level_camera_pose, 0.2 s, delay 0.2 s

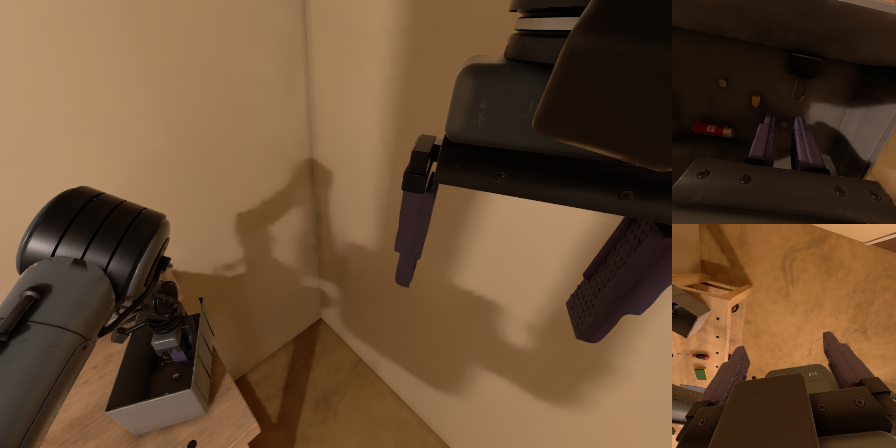R 99 135 122, 0 100 0, 92 0 -39, 94. L -378 660 372, -2 100 -1, -27 1 96, 22. Base. Camera 1577, 0 58 81, 100 0 0
R525534281500600500592500461094 L406665343498600499473501596022 B500500500

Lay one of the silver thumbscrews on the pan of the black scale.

L405671343498600499472500596022
